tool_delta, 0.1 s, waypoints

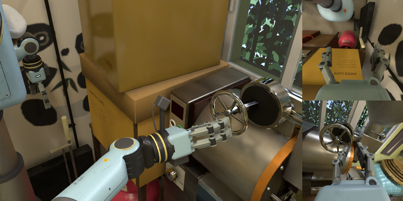R 160 416 510, 91 -3 41, 35 -45 -82, 24. L -412 617 911, 1 100 1, -58 0 81, 104. Camera 1650, 0 56 83, 100 0 0

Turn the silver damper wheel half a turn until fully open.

R498499502495505488500 L502500501500500500500
